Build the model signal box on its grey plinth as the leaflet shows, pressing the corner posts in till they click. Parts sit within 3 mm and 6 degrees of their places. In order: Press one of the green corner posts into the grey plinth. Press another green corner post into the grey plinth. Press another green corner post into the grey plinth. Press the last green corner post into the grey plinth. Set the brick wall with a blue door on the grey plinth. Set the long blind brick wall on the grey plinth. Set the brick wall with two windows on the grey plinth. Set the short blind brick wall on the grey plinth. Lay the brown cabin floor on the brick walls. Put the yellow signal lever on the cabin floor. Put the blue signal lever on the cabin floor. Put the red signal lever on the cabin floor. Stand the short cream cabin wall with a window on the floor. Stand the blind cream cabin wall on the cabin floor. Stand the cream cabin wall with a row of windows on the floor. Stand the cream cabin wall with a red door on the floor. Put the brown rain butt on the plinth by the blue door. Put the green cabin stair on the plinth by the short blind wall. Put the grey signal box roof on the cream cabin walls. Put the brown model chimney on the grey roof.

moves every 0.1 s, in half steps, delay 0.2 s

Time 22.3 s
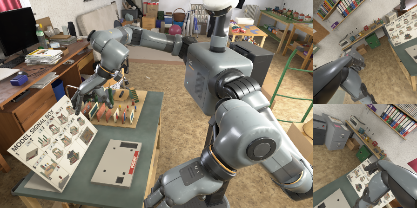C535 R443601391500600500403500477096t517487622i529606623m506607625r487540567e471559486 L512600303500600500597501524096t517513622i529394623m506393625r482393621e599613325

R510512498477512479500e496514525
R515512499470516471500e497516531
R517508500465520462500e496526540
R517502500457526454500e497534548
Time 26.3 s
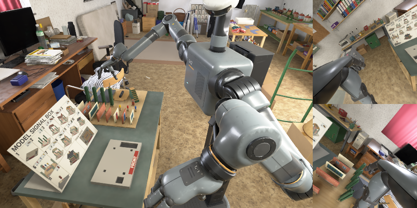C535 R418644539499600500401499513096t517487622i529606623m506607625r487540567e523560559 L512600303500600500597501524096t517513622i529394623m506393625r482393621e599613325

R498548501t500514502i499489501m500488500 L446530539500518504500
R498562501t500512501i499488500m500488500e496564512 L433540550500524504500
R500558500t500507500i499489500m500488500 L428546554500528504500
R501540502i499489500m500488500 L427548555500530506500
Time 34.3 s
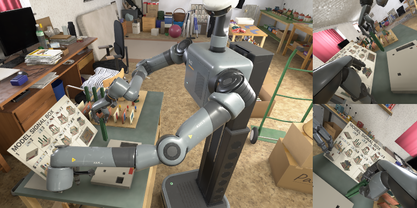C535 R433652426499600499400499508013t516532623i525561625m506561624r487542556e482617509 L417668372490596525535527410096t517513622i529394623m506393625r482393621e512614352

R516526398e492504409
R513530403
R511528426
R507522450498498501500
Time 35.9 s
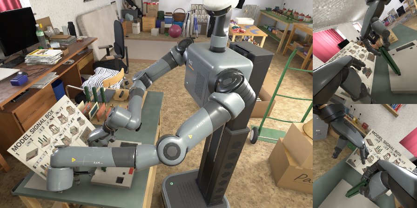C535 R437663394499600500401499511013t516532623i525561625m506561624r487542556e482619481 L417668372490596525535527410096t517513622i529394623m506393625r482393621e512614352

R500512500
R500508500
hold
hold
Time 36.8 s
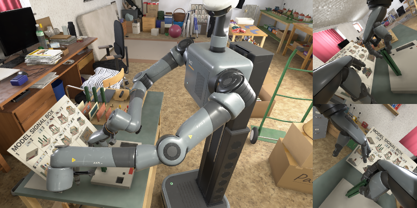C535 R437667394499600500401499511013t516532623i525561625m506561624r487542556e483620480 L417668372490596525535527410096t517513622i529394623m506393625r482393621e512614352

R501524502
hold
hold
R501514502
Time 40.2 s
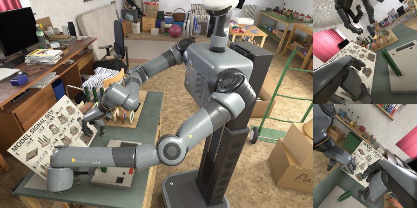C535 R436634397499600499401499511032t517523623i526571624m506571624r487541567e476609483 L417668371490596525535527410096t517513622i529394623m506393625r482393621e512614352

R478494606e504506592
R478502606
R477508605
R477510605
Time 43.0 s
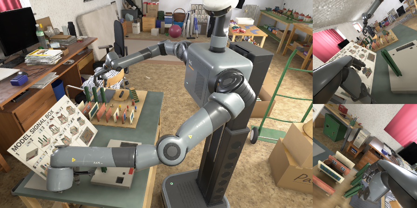C535 R404659541500600500401500512032t517523623i526571624m506571624r487541567e516597558 L417668372490596525535527410096t517513622i529394623m506393625r482393621e512614352

R500502500
R497516499
R497532497501500502500
R497538499
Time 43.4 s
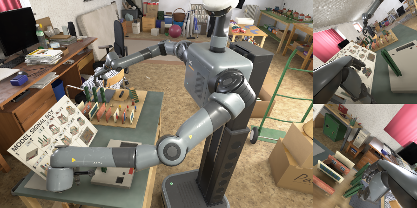C535 R404659541500600500401500512032t517523623i526571624m506571624r487541567e516598558 L417668372490596525535527410096t517513622i529394623m506393625r482393621e512614352

R500534500
R500518500
R502506499
hold
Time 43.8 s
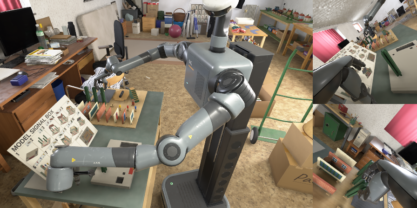C535 R404667540499600501401499512032t517523623i526571624m506571624r487541567e515602556 L417668372490596525535527410096t517513622i529394623m506393625r482393621e512614352

Rt500502500i500498500m500498500
Rt500504500i500496500m500495500
hold
Rt500503500i500496500m500495500
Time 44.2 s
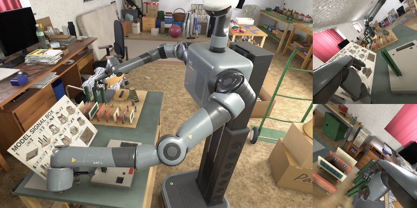C535 R404667540499600501401499512030t517524623i526570624m506570624r487541567e516602556 L417668372490596525535527410096t517513622i529394623m506393625r482393621e512614352

Rt500503500i500496500m500495500
Ri500496500m500495500
Rt500503500i500496500m500495500
Ri500496500m500498500
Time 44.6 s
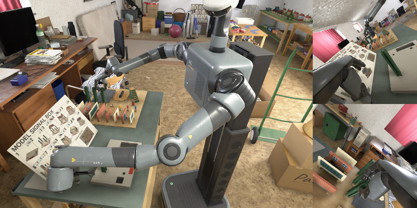C535 R404667540499600501401499512020t517528623i525565624m506563625r487541567e516602556 L417668372490596525535527410096t517513622i529394623m506393625r482393621e512614352

Rt500498500i500496500m500501500
R500500500t500504499i500498499m500497498
Rt501517495i499493497m500491496r500500498
Rt503529490i499488496m500486494r500500497
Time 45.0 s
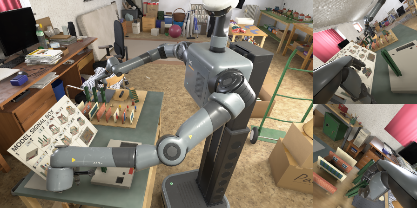C535 R404667540499600501401499512018t517527623i525562625m506562625r487541567e516602556 L417668372490596525535527410096t517513622i529394623m506393625r482393621e512614352

R500498500t504531488i499486495m500486494
R500488500i499485495m500486494r500500497
R500478500t503526490i499486495m500487494r500500497
R502476499t502520493i499489496m500490495r500500497
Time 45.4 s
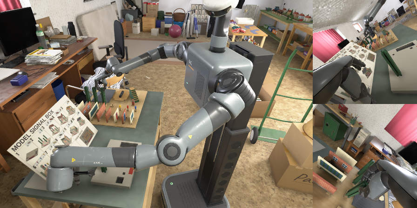C535 R404667540499600501401499512013t517531623i525562624m506560624r487541564e516602556 L417668372490596525535527410096t517513622i529394623m506393625r482393621e512614352

R502480499r500500497
R500486500
Rr500501497
hold
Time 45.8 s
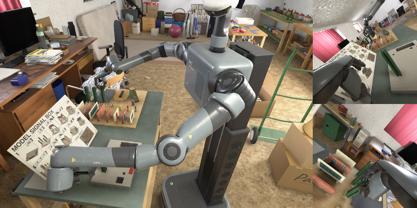C535 R404662540499600501401499512014t517531623i525562624m506560624r487541560e516599557 L417668372490596525535527410096t517513622i529394623m506393625r482393621e512614352

hold
R501474497r500501499
R504446492
R511426472t502522492i499488496m500489495r500501499
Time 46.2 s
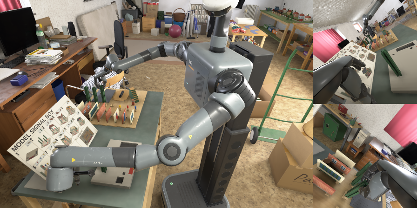C535 R404662540499600501401499512014t517531623i525562624m506560624r487542557e516598558 L417668372490596525535527410096t517513622i529394623m506393625r482393621e512614352

R519420453t502520493i499489496m500490496e506454511
R528430432499498498500t502521492i499488496m500489495e503458508
R533448415t503524491i499486495m500487494e501474504
R534464408t503527489i499485494m500486493
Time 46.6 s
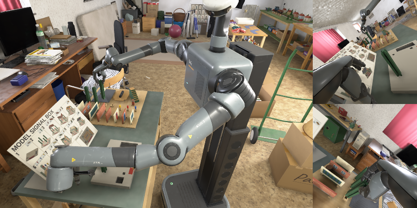C535 R407646533499600501401499512014t517531623i525562624m506560624r486543556e517589560 L417668372490596525535527410096t517513622i529394623m506393625r482393621e512614352

R535474404t503529488i499484494m500485493
R536484401
R538490401500498500500
R540496400
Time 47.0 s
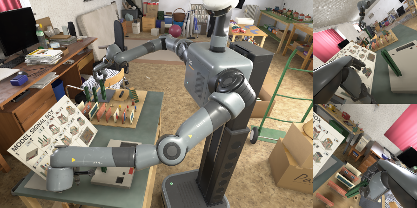C535 R415639512499600501401499512013t517531623i525561624m506559624r486543556e516590559 L417668372490596525535527410096t517513622i529394623m506393625r482393621e512614352

R538500401
R537504399499498498500
R537508399
R538510401497498499500
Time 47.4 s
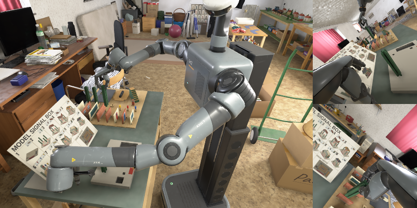C535 R423638490499600501401499511013t517531623i525561624m506559624r486543556e509598554 L417668372490596525535527410096t517513622i529394623m506393625r482393621e512614352

R538512401e455536455
R538514401e455540446
R538514401500498500500e456542439
R538516401e459540434
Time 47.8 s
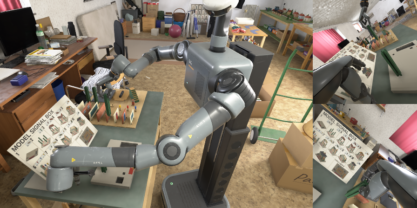C535 R432640468500600500401500510013t517531623i525561624m506559624r486543556e499607544 L417668372490596525535527410096t517513622i529394623m506393625r482393621e512614352

R539518403e461538429
R539520403499498498500e464536426
R539522403e466532421
R537522403e472528419
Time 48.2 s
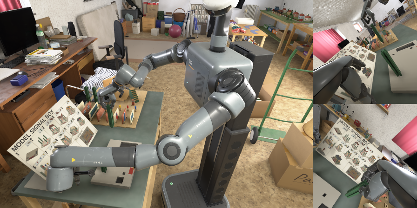C535 R440644446500600500400500509013t517531623i525561624m506559624r486543556e490616528 L417668372490596525535527410096t517513622i529394623m506393625r482393621e512614352

R537524403498498501500e478524417
R539524403e483522414
R539526403e489520412
R537528405e494516410
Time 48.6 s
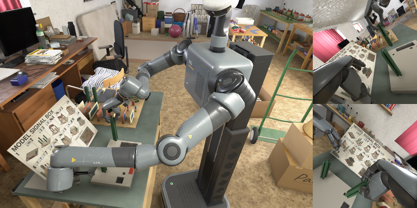C535 R448650425500600499400500508013t517531623i525561624m506559624r486543556e485621509 L417668372490596525535527410096t517513622i529394623m506393625r482393621e512614352

R537530405e500512413
R536530408e505508415
R534532413e509506420
R528530432
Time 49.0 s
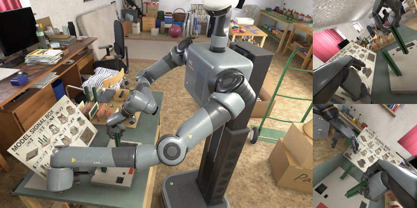C535 R457656404500600499400500508013t517531623i525561624m506559624r486543556e485624489 L417668372490596525535527410096t517513622i529394623m506393625r482393621e512614352

R519522454
R509512479
Rt503526490i499486495m500487493
Rt503523492i499487496m500488495
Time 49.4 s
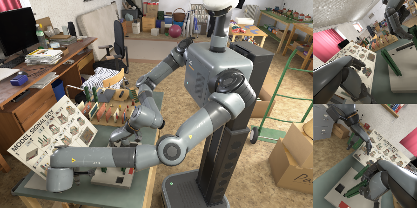C535 R462662390500600499400500508013t517531623i525561624m506559624r486543556e487625479 L417668371490596525535527410096t517513622i529394623m506393625r482393621e512614352

Rt502520493i499489496m500489495
R500500500500498500500
R499500498500494500500
R497502499503492501500
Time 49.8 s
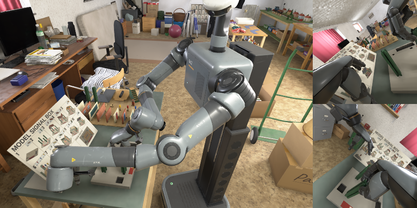C535 R462662390499600499400500508014t517531623i525562624m506560624r486543556e487625479 L417668372490596525535527410096t517513622i529394623m506393625r482393621e512614352

R497504499503492501500
R498504501503494501500
R500500500503496501500
hold
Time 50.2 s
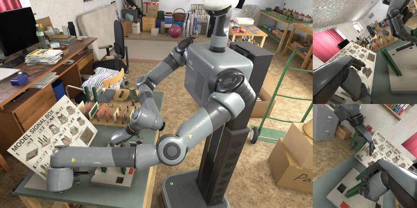C535 R461663390499600500400499502014t517531623i525562624m506560624r486543556e486624480 L417668372490596525535527410096t517513622i529394623m506393625r482393621e512614352

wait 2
R500500500
R500502500500498500500
R500506500
R501508502
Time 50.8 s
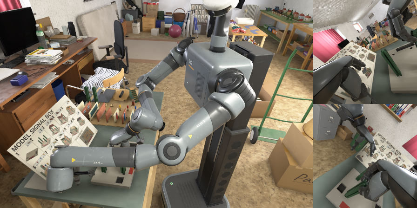C535 R461663390499600501400499501014t517531623i525562624m506560624r486543556e486624480 L417668372490596525535527410096t517513622i529394623m506393625r482393621e512614352

R501512502
R500514500
hold
R500502500
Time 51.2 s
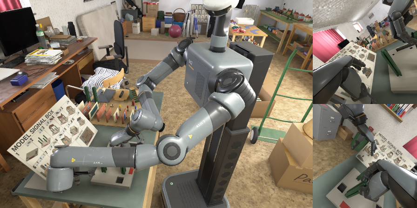C535 R461665390499600501400499500014t517531623i525562624m506560624r486543556e487625480 L417668372490596525535527410096t517513622i529394623m506393625r482393621e512614352

hold
hold
R501508502
R501518502
R500520500
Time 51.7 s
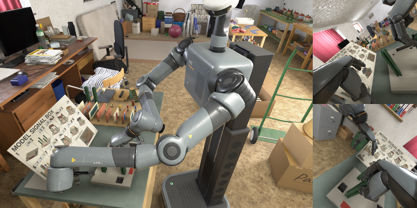C535 R461666390499600501400499500014t517531623i525562624m506560624r486543556e487625480 L417668372490596525535527410096t517513622i529394623m506393625r482393621e512614352

R502524499t502523492i499487496m500488494
R501524502502500499500t503526490i499486495m500487493
Rt503529488i499485494m500486493
hold
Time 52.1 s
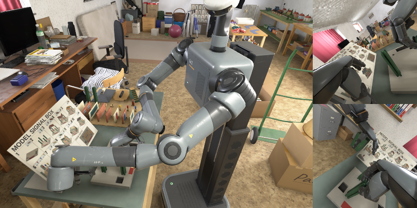C535 R461668390498600501400498500013t517531623i525561624m506559624r486543556e487626480 L417667372490596525535527410096t517513622i529394623m506393625r482393621e512614352

Rm500486494
Ri499485495
hold
R499520503
R498514501
R498506501
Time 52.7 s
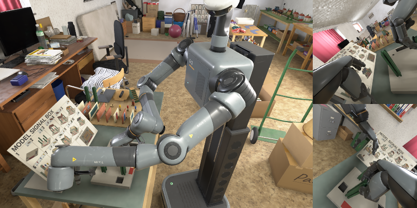C535 R461668390498600501400498500013t517531622i525562624m506560624r486543556e487626480 L417668372490596525535527410096t517513622i529394623m506393625r482393621e512614352

R500500500e494494500
R500494500
hold
R500494500t503522492i499488496m500488495
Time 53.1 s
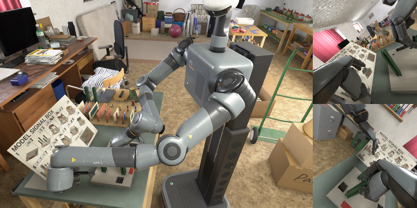C535 R461667390498600502400498500013t517531623i525562624m506560624r486543556e487625480 L417668372490596525535527410096t517513622i529394623m506393625r482393621e512614352

Rt503523492
Rt503526490i499486495m500487494
R500496500t502521493i499489496m500489495
Rt501508498i500496499m500496498
Rt500500499i500501500m500501500
Rt500499500i500502500m500502500
Rt500499500i500502500m500502500
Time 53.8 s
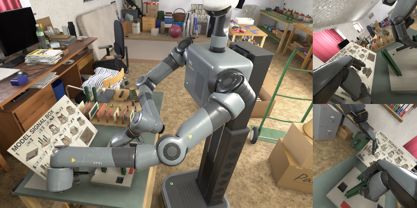C535 R461667390498600502400498500016t517529623i525562625m506560625r486543556e486625480 L417668372490596525535527410096t517513622i529394623m506393625r482393621e512614352

Rt500499500i500502500m500502500
Rt500496500i501505500m500507500r500499502
Rt500495500m500507500r500499505
Rt500498500r500498506
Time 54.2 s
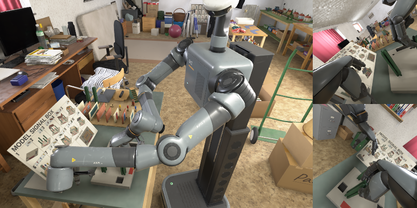C535 R461667390498600502400498500022t517527623i525566625m506564625r486542557e486625480 L417668372490596525535527410096t517513622i529394623m506393625r482393621e512614352

Rr500498506
Rr500499505
Rr500500504
hold
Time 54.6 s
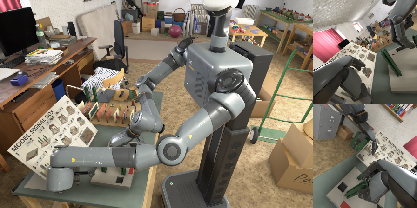C535 R461667390498600502400498500028t517524623i525569625m506569625r487540564e486625480 L417668372490596525535527410096t517513622i529394623m506393625r482393621e512614352

hold
R501474502t500498501i500502500m500502500
R501448502
R496438508i500502500
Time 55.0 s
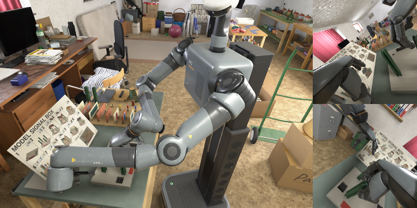C535 R461665390498600502400498500029t517524623i526569625m506569625r487540567e486624480 L417668372490596525535527410096t517513622i529394623m506393625r482393621e512614352

R491438521
R477448547e482484539
R465460573e484486566
R459472590e492492582
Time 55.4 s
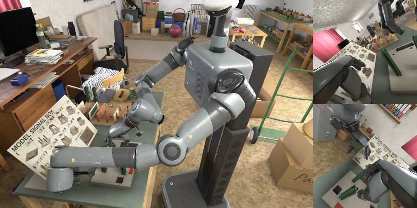C535 R459652395498600501400498500032t517522624i526571625m506571625r487540567e483621484 L417668371490596525535527410096t517513622i529394623m506393625r482393621e512614352

R456482595500502500500e500494585
R454488596500504500500e505492588
R456492595e511490588
R456496595502502499500e517488586
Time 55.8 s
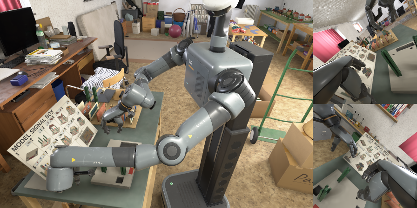C535 R449647416498600501400498501032t517522624i526571625m506571625r487540567e483620503 L417668372490596525535527410096t517513622i529394623m506393625r482393621e512614352

R454498596e522484582
R454500596500504500500e525482580
R456502595e529478577
R456502595500502500500e532474574
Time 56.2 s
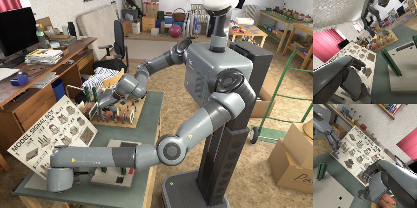C535 R439646437499600501400499503032t517522624i526571625m506571625r487540567e487616522 L417668372490596525535527410096t517513622i529394623m506393625r482393621e512614352

R456504595500504500500
R456504595
R454504596500502500500
R454506596500504500500
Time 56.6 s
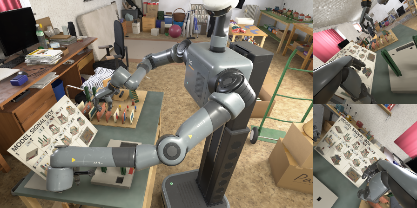C535 R429647458499600501400499505032t517522624i526571625m506571625r487540567e495611537 L417668372490596525535527410096t517513622i529394623m506393625r482393621e512614352

R456508595e532466546
R456508595500502500500e530464540
R456508595500504500500e527468533
R456508595
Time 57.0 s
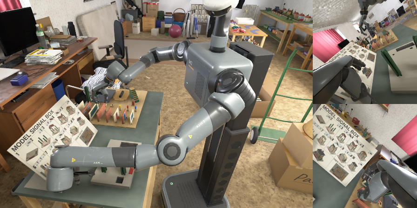C535 R419649479500600501400500507032t517522624i526571625m506571625r487540567e502604548 L417668372490596525535527410096t517513622i529394623m506393625r482393621e512614352

R454510596
R456512595500502500500
R456512595500504500500
R456512595
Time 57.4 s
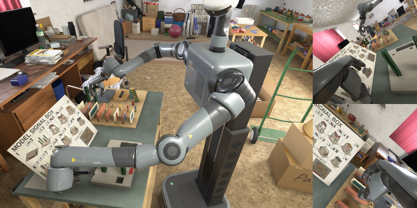C535 R409651500500600501400500509032t517522624i526571625m506571625r487540567e507599553 L417668372490596525535527410096t517513622i529394623m506393625r482393621e512614352

R456512593
R456514593499502503500e496488501
R456514595499504503500e490494497
R458516594500504500500
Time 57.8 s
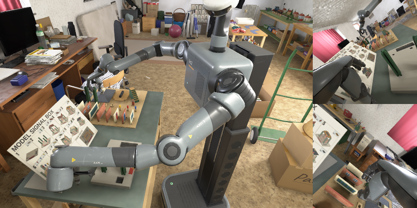C535 R399654521500600500401500510032t517522624i526571625m506571625r487540567e507596553 L417668372490596525535527410096t517513622i529394623m506393625r482393621e512614352

R461518585
R469518567
R479516546
R491508522
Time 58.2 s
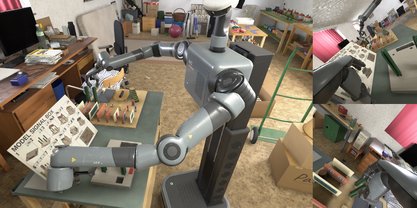C535 R391658539500600500401500512032t517522624i526571625m506571625r487540567e504598551 L417668372490596525535527410096t517513622i529394623m506393625r482393621e512614352

R498502505
hold
hold
R498516501
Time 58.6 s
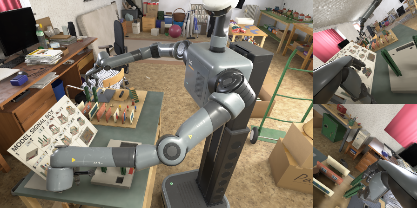C535 R389659542500600500401500512032t517522624i526571625m506571625r487540567e502599550 L417668372490596525535527410096t517513622i529394623m506393625r482393621e512614352

R497532503501500502500
R498538501
R500532500
R500518500
